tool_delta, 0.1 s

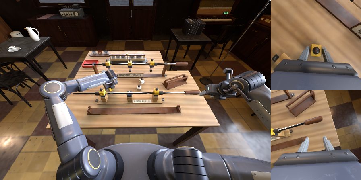R 419 458 345, 7 91 42, 99 0 -17, 49. L -224 647 571, -25 91 34, 80 0 60, 45. Base. Head 0 50. Camera 674, 0 77 64, 100 0 0

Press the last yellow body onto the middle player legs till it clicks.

R500500500500500500500 L500500500500500500477 B500500500
